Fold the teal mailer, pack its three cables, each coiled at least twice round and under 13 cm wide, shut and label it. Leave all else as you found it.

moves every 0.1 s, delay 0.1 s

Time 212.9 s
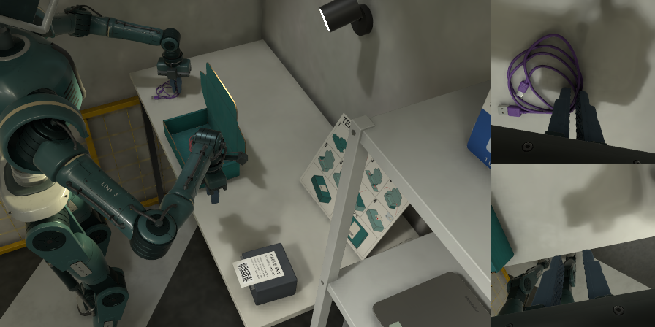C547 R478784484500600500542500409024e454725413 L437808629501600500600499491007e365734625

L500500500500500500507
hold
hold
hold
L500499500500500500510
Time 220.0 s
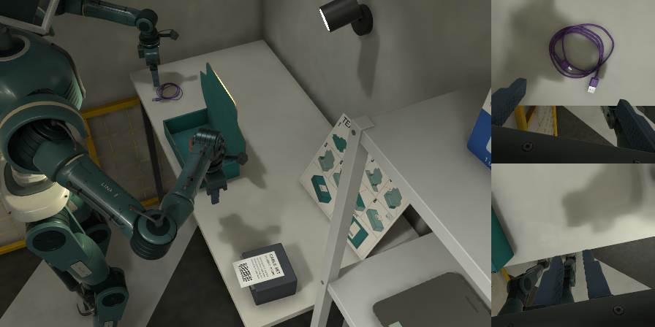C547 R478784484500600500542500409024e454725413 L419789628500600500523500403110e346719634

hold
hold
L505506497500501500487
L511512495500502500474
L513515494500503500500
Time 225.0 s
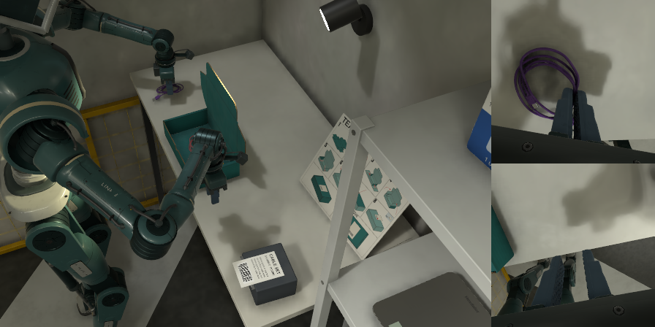C547 R478784484500600500542500409024e454725413 L432802623500600500514500401004e360728629

L498480507
L499490503
hold
hold
hold
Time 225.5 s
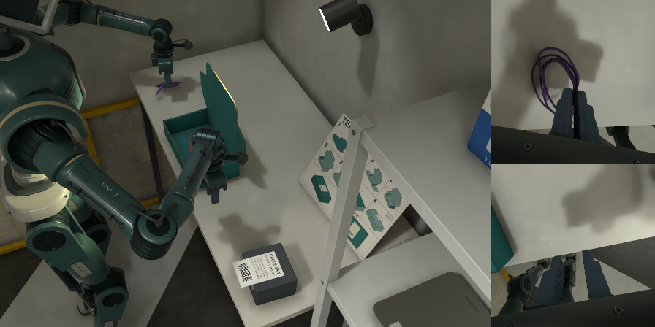C547 R478784484500600500542500409024e454725413 L431796624500600500514500401004e358726631

hold
hold
hold
hold
hold
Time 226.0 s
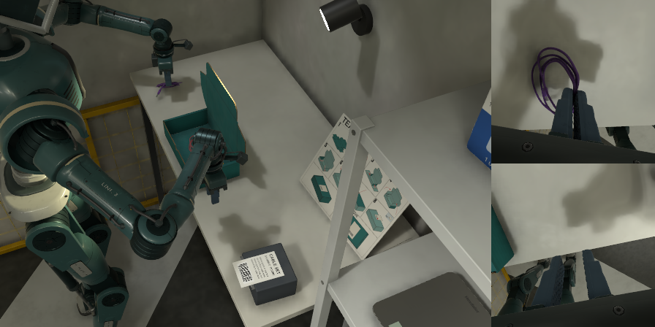C547 R478784484500600500542500409024e454725413 L431796624500600500514500401004e359726631

hold
hold
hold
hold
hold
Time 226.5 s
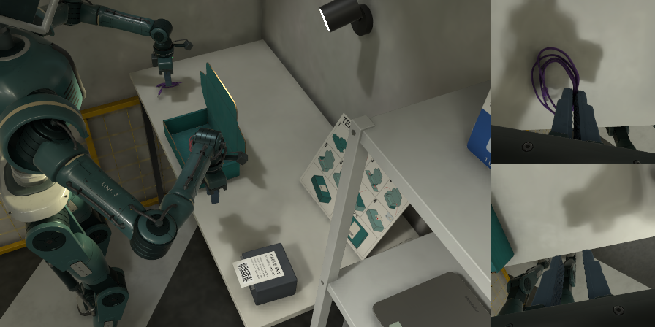C547 R478784484500600500542500409024e454725413 L431796624500600500514500401004e359726631

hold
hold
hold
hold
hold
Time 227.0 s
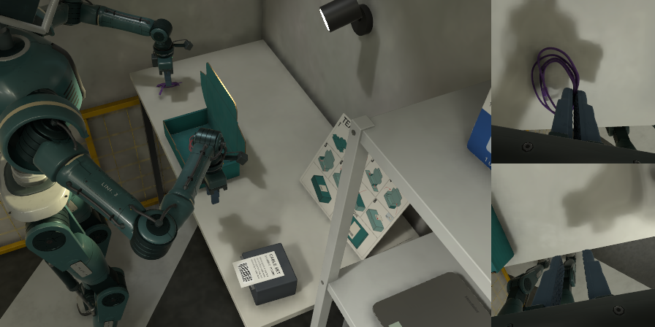C547 R478784484500600500542500409024e454725413 L431796624500600500514500401004e359726630

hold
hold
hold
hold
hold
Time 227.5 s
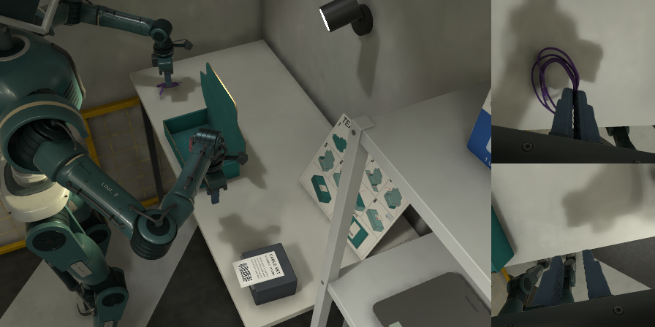C547 R478784484500600500542500409024e454725413 L431796624500600500514500401004e359726631

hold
L499482502500497500500
L499464504500493500500e496485506
L500457499500492500500e499483506
L503459491500492500500e501487504
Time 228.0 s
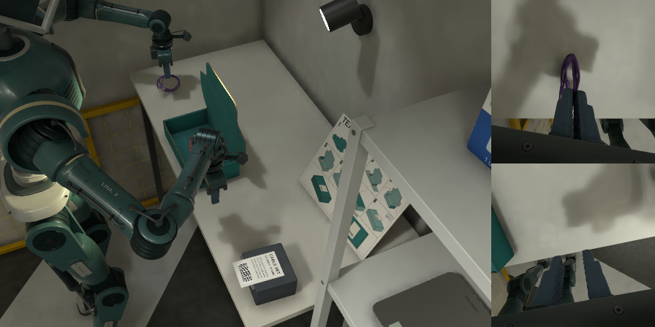C547 R478784484500600500542500409024e454725413 L431784625500600500522500402004e357721632

L507462478500492499500e507490502
L511463467500492498500e513493500
L513464461500492498500
L514466459500492498500
L516471459501493498500
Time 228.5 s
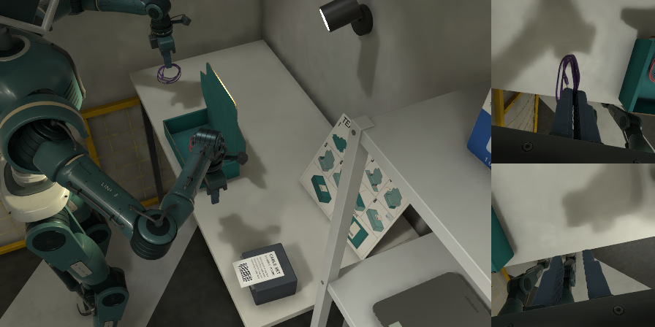C547 R478784484500600500542500409024e454725413 L437764608503600501536500407004e365718632

L517477458501494498500
L520485457501497497500
L522493456501499497500
L523499455501500498500
L524500456501500497500
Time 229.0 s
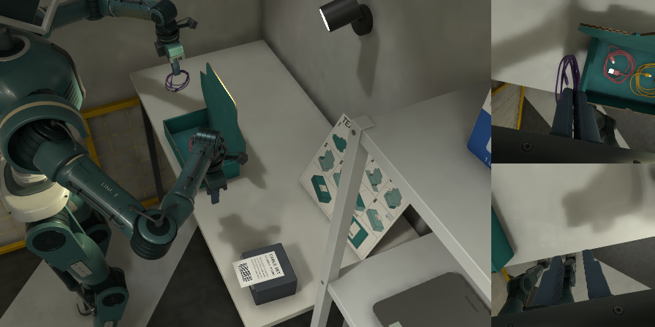C547 R478784484500600500542500409024e455725413 L448757585507600504541500409004e384720624

L524500456501500497500
L521500459501500497500e531501476
L513500474e519498485
hold
L500500500
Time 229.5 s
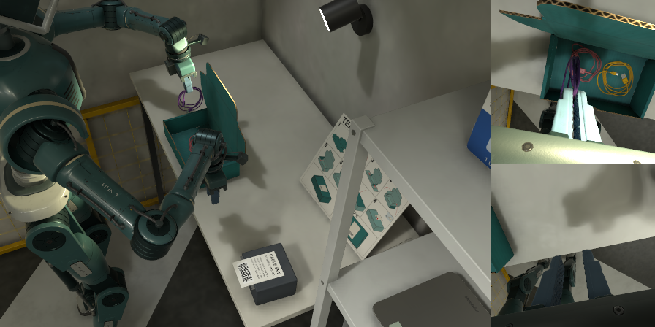C547 R478784484500600500542500409024e454725413 L457757568511599505542500409004e397720614

hold
hold
hold
hold
hold
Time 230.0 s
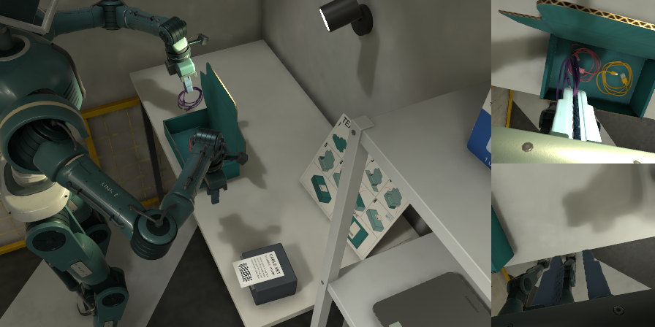C547 R478784484500600500542500409024e454725413 L457757568511599505541500409004e397720615

hold
hold
hold
hold
L499517502
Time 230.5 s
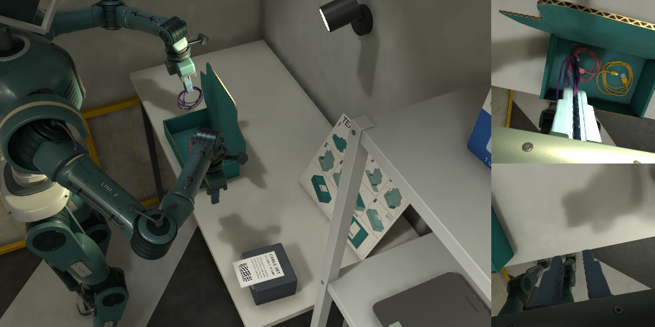C547 R478784484500600500542500409024e454725413 L457757568511599505541500409004e397720615

L498534505
L497541506
L496540506
L497540504
L498538501
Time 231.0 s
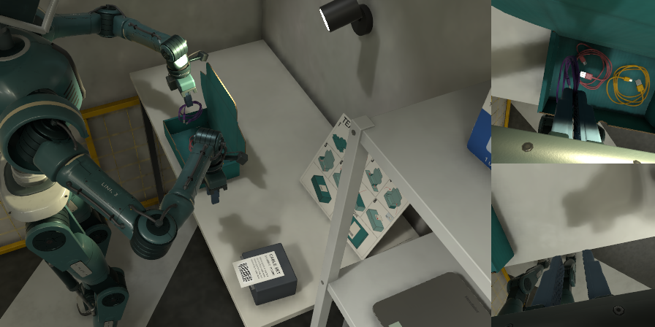C547 R478784484500600500542500409024e454725413 L455778571511599505542500409004e392729615

L501533496
L503529491
L505526488
L506524486e508508488
L507522484
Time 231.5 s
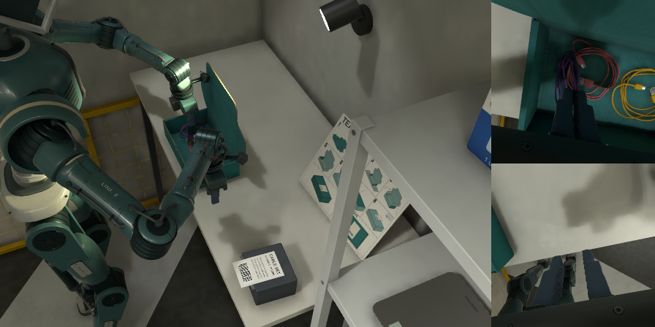C547 R478784484500600500542500409024e454725413 L457794566511599505542500409004e393736610

L507519484
L507518484500501500500
L507517484
L507517484
L506516485500500500511
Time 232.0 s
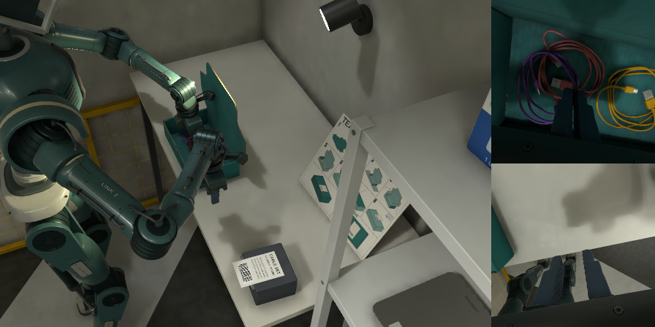C547 R478784484500600500542500409024e455725413 L461804557511599505541500409004e398740601

L504509491
hold
hold
L500500500500500499507
L500500500
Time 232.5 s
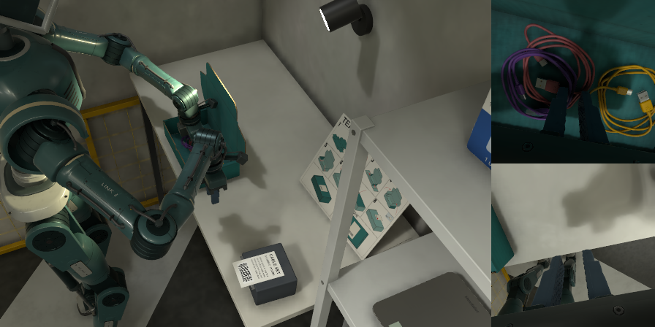C547 R478784484500600500542500409024e454725413 L462806555511599505541500409022e399742599

L500499500
hold
L500496500500500500508
L499484500
L498472501500500501515
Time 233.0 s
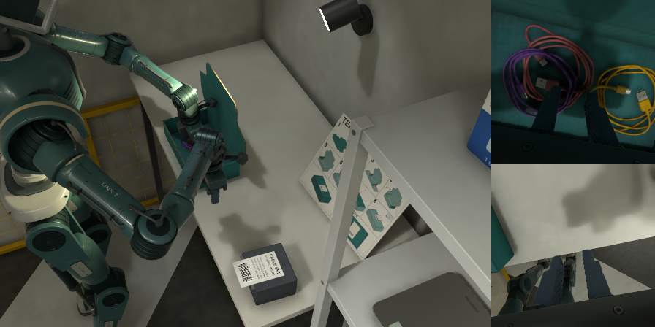C547 R478784484500600500542500409024e454725413 L462803555511599505541500409030e399741600

L495470502499500502500
L491476502498499504521
L489479503498499504500e500490509
L489479503499500504521
L489479503499500504500
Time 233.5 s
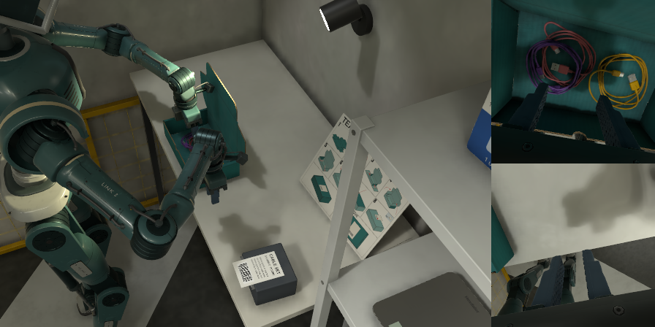C547 R478784484500600500542500409024e454725413 L457789556506600502541500409069e399735605

L489479503498500504521
L489480503498500504500
L490481503499500503500
L494488501499500502500
L498496500
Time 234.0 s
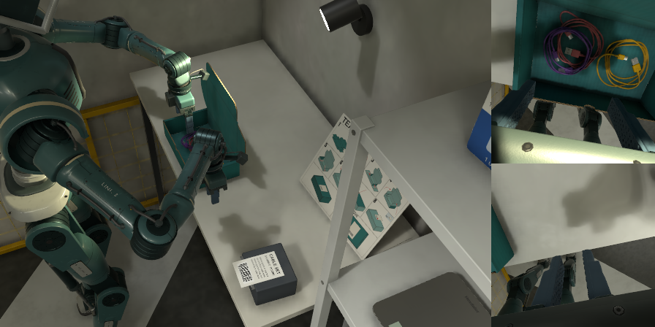C547 R478784484500600500542500409024e454725413 L452779558500600500541500409090e398732608

hold
hold
R496487517501489499500 L494502508495500498486
R493474533503478498500e515494520 L489504517490500495473
R491468541503474497500e517494525 L486505522487500494500
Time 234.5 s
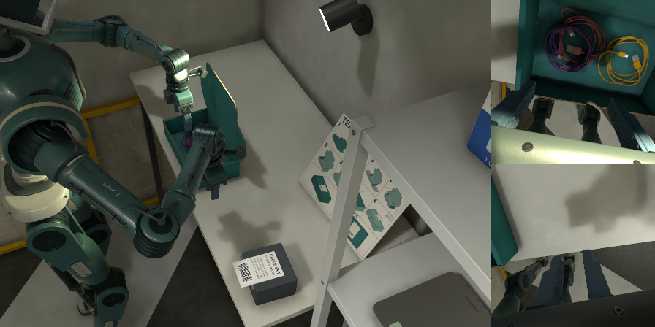C547 R477778491501600503556502417024e458724417 L450780561504600492541492409080e391734613

R491469540503474497503 L486505520487500495468
R491469539503474498500 L486504519487500495500
R491469539503474498500 L486504520487500494472
R490469539504474498500 L486504521488500494500
R490469539504474498500 L486504520488500495477
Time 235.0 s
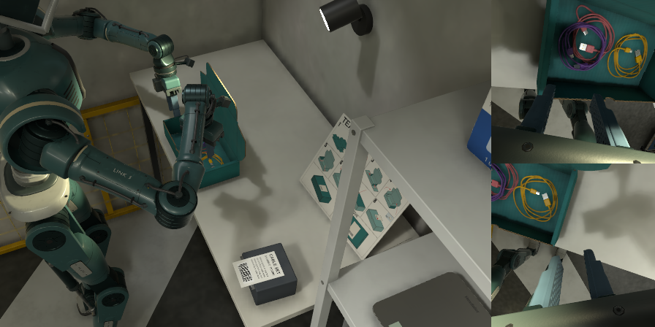C547 R472761513502599510589503454027e466721434 L442782572514594469539466414035e368734624

R491470539503474498500 L488505517487500495500
R493470539503474497503 L490507514487500495494
R499472537504474498500 L493511509486500494500
R508474535504474499500 L496515504485500493500
R520478531505475500500 L500519499484500493500
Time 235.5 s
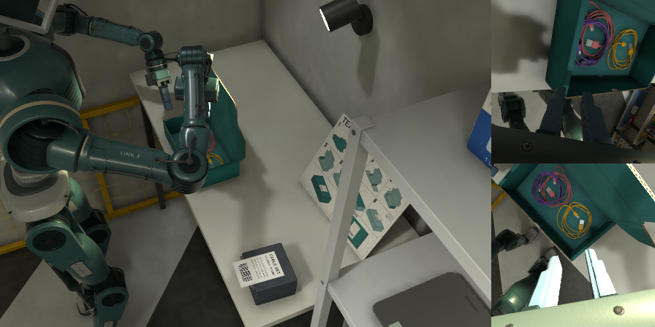C547 R470745533499599517600501502030e470715453 L437786578524581446533441427020e352735627

R530482529505475501500 L502520496485500493500
R536484527505475501500 L502512496491500496500
R535485525505477501500 L500504499
R522491515503486500500
R508498504501495499500
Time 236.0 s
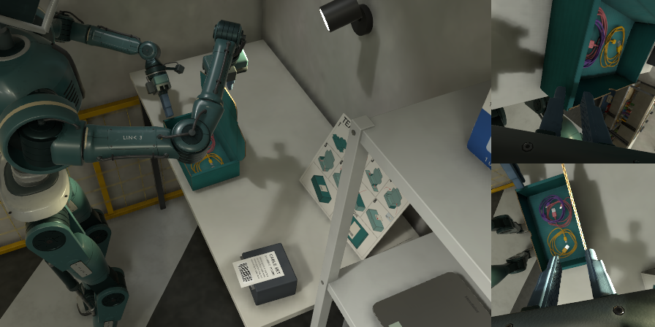C547 R486737547488597522591502541030e470708467 L438792577529570435529429436020e350739625

hold
hold
R500512504500501500497 L500506500
R500523509 L500512499
R500527511500500500497 L501515499
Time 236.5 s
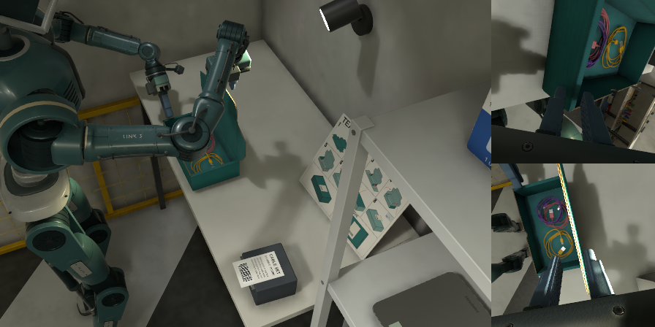C547 R486742548488597523591501541027e470710468 L438794577529571435530429436020e350740624

R501524509 L501514499e503503498
R501516506500500500497 L499513500
hold
R502501501500500501497
hold
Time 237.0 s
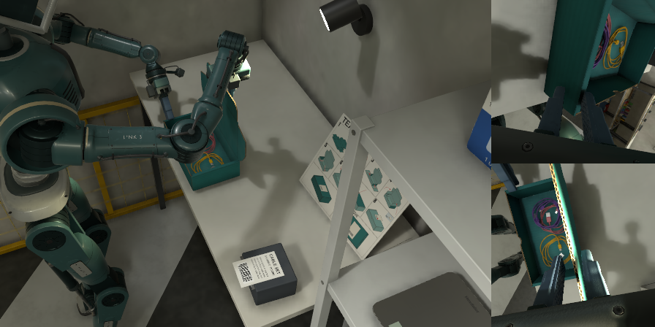C547 R486749551488597523591502542019e469713470 L438795577530569434528427437022e350740624

R501500500500500500497
hold
R502501501500500500497
hold
R501501501500500500497
